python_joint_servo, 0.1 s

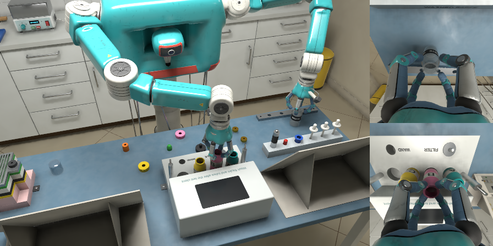R joints 79 0 -73 56 76 -84 25, 448 83 138, -1 0 -100, 71 70 -1, 24, tips 0 -19 122, 19 0 122, 0 19 121, -19 0 122. L joints 30 102 -74 119 -102 45 -13, 253 508 86, 0 0 -100, 71 -71 0, 46, tips 0 30 123, 30 0 123, 0 -30 123, -30 0 123. Torso joints 589. Base. Camera 1069 -172 838, -74 18 -65, 25 97 -2
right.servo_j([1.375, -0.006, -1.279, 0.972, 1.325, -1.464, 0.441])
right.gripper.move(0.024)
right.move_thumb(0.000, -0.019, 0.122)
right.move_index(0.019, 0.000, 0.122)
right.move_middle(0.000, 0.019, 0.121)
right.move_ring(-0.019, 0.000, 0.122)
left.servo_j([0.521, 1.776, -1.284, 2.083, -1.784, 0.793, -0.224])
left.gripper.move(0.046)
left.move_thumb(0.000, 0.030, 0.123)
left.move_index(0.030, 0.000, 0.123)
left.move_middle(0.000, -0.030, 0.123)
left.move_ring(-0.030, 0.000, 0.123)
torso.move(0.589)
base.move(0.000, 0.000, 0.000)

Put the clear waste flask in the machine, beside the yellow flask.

right.servo_j([1.361, -0.016, -1.287, 0.956, 1.315, -1.450, 0.433])
right.gripper.move(0.009)
right.move_thumb(0.000, 0.005, 0.107)
right.move_index(-0.015, 0.000, 0.097)
right.move_middle(0.000, -0.015, 0.096)
right.move_ring(0.015, 0.000, 0.097)
left.servo_j([0.521, 1.777, -1.283, 2.084, -1.784, 0.793, -0.223])
left.gripper.move(0.028)
left.move_thumb(0.000, 0.022, 0.122)
left.move_index(0.020, 0.000, 0.122)
left.move_middle(0.000, -0.020, 0.122)
left.move_ring(-0.021, 0.000, 0.122)
